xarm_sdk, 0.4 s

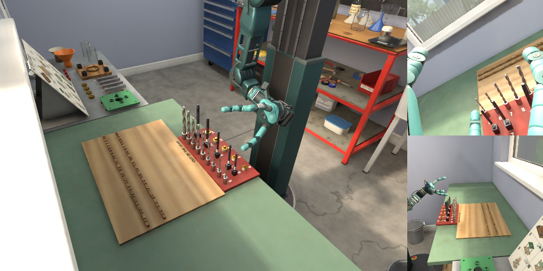R 294 232 198, 100 4 2, 4 -50 -87, 148, tips 0 -83 153, 73 42 152, -73 42 153. Base. Camera 715 791 657, -37 -71 -60, -89 45 1
arm.set_servo_cartesian([294.1, 231.8, 198.3, -88.5, -29.9, -88.7])
arm.set_gripper_position(850)
arm.move_thumb(0.0, -83.3, 152.6)
arm.move_index(72.6, 41.9, 152.3)
arm.move_middle(-72.5, 41.9, 152.7)
base.move(0.0, 0.0, 0.0)

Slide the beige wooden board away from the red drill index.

arm.set_servo_cartesian([334.1, 221.8, 262.1, -101.6, -26.8, -92.2])
arm.move_thumb(0.0, -84.0, 152.6)
arm.move_index(72.8, 41.8, 152.4)
arm.move_middle(-72.5, 41.6, 152.8)
base.move(0.1, 0.0, 0.0)
